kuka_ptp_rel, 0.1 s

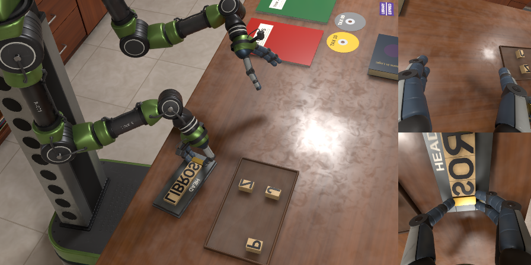R joints -26 -8 112 -28 -75 -135, 444 -95 35, 0 0 -100, -95 31 0, 36, tips 0 -27 144, 12 27 146, -12 26 146. L joints 13 7 104 62 -91 60, 621 188 165, 67 -28 -68, -27 -96 13, 126, tips 0 75 145, 12 -74 147, -12 -74 147. Torso joints 606. Base. Camera 783 -1061 1359, -21 62 -76, 97 22 -9

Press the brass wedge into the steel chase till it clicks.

R: GRIP(21.8)
R: SET_thumb({thumb_x 0.0, thumb_y -2.9, thumb_z 1.1})
R: SET_index({index_x 0.0, index_y 2.4, index_z 0.7})
R: SET_middle({middle_x 0.0, middle_y 2.5, middle_z 0.7})
